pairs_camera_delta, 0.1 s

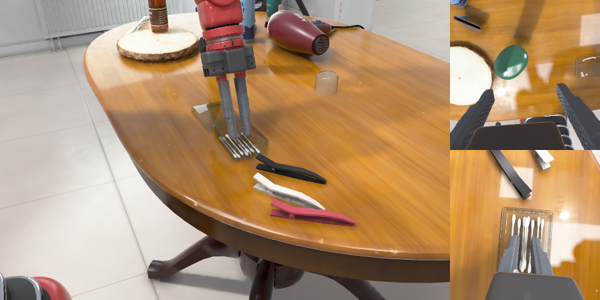R 25 -35 791, 17 97 19, -93 22 -30, 14. L -53 -431 937, 3 85 53, 38 48 -79, 80. Camera 422, -3 -85 -53

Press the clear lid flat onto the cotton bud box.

R: position x=-6 y=-31 z=-2 rotation rx=+2.8 ry=-1.1 rz=+0.6 grip=+40 | L: position x=+0 y=+0 z=+0 rotation rx=+0.0 ry=+0.0 rz=-0.1
